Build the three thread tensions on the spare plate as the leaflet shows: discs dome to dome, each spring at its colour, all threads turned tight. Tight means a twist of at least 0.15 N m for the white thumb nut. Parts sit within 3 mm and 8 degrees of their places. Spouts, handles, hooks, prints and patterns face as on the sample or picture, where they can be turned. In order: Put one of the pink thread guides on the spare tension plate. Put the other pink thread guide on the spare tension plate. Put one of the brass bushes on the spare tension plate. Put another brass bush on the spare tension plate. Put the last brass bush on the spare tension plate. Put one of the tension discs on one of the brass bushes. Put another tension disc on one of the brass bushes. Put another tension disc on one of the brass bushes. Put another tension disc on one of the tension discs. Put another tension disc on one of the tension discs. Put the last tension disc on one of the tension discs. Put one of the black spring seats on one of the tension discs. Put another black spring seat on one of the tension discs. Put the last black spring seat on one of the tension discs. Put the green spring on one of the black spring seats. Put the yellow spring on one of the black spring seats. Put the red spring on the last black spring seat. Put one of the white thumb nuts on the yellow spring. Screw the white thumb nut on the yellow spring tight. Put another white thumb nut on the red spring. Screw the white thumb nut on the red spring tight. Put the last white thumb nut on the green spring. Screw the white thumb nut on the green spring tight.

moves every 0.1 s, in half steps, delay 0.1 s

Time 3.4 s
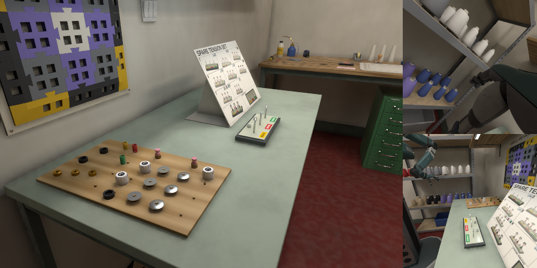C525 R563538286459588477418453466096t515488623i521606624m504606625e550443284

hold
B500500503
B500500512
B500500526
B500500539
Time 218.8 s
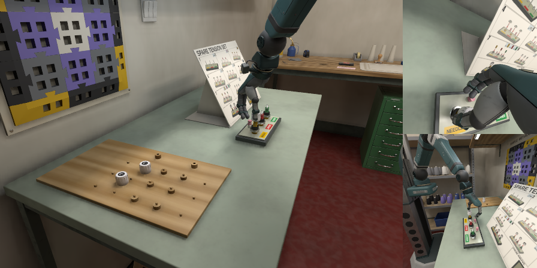C525 R538575447510596476463527589044t518513625i524572626m507573626e570454379

R499500529502502501500t497512499
R510502528502504501500t495512499
R519502519500504500500t492508498
R526502511500504500500t490504499
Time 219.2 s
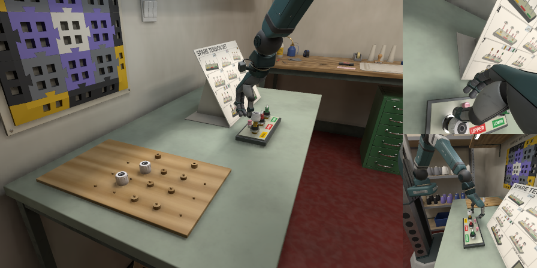C525 R539574453509596475465526590031t518527624i524572626m507573626e571456381

R527500501500504500500t493500499
R523500490t496497500
R516500482t501495501
R510500476t503493501
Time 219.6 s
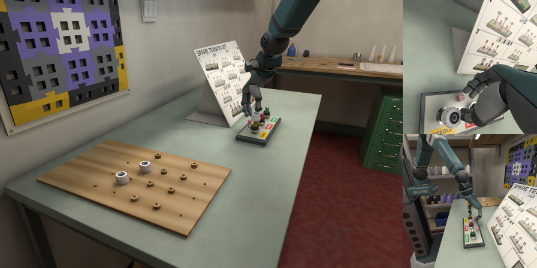C525 R544575451509596475467526591029t510528623i524572626m507573626e573454381

R500500473t504492502
R490500472500498500500t506491502
R480500478500496500500t509490502
R470500489500494500500t513494501
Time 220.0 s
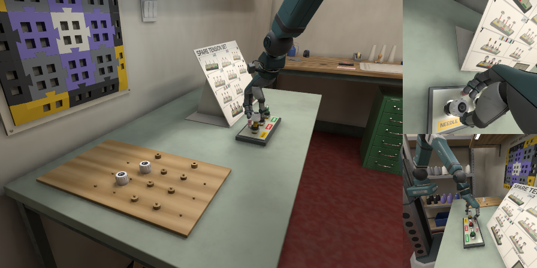C525 R543575446509596476465526590041t508516625i524572626m507573626e573452379

R470500502500494500500t512501500
R475500514t508505500
R482500522t504507500
R491500525t500508499
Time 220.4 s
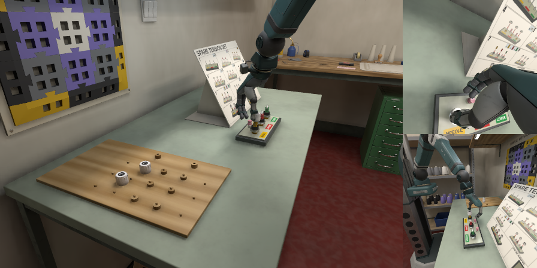C525 R537575448510596476463526589041t521516625i524572626m507573626e570454379

R503500524500502500500t498507499
R513500523502504501500t496505499
R521500516502506501500t494503500
R528500508500506500500t492501500
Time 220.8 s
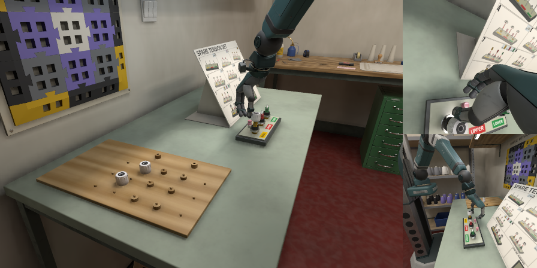C525 R539575453509597476465526590033t522525624i524572626m507573626e571456381

R527502496t492498500
R524502483500502500500t493496500
R517502475t495493501
R509502471t497491502
